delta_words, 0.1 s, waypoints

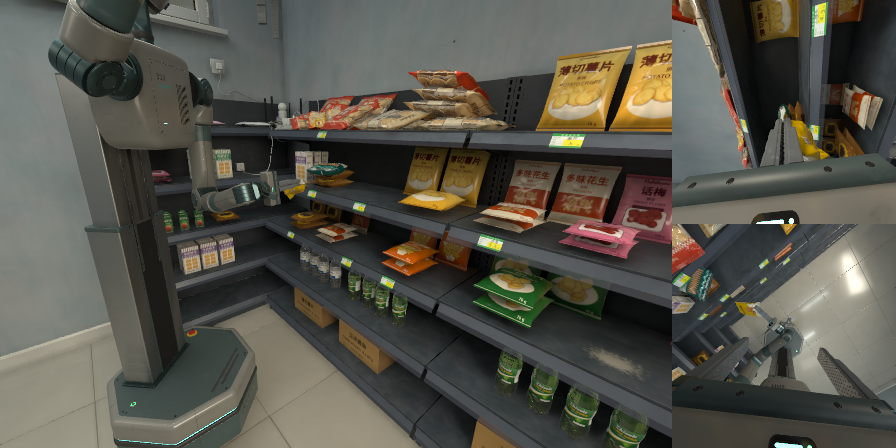R -212 -310 1043, 0 100 0, -7 0 -100, 128. L -162 205 1211, 63 -4 77, 8 100 -1, 3. Camera 1249, 0 30 95, 100 -1 0

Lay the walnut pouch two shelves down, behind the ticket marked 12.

R up 1 tipaway 0 L right 35 down 87 near 23 tipnear 2 cw 6 tipleft 2 close 3
